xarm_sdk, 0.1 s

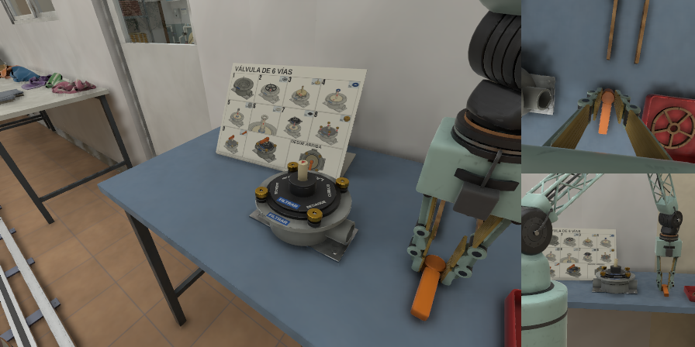R 662 -533 31, 10 0 -100, 0 -100 0, 31. Base. Camera 276 -490 406, 64 55 -54, 62 -78 -6
arm.set_servo_cartesian([661.7, -532.6, 31.1, 180.0, -5.6, -0.1])
arm.set_gripper_position(148)
base.move(0.0, 0.0, 0.0)

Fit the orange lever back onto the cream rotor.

arm.set_servo_cartesian([660.8, -520.1, 55.1, 180.2, -5.1, -0.1])
arm.set_gripper_position(101)
base.move(0.0, 0.1, 0.0)
